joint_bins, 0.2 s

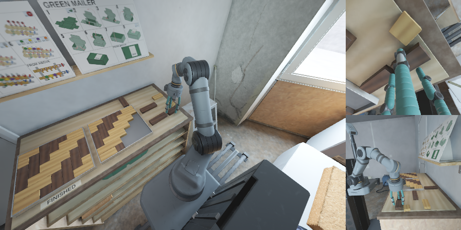R joints 72 -50 34 88 -8 74 -51, 484 -239 39, 0 21 -98, 3 -98 -21, 64. Torso joints 678. Base. Camera 2 121 659, 52 -41 -75, -62 -79 0

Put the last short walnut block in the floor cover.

128 128 128 128 128 128 128 100 128 128 128 128
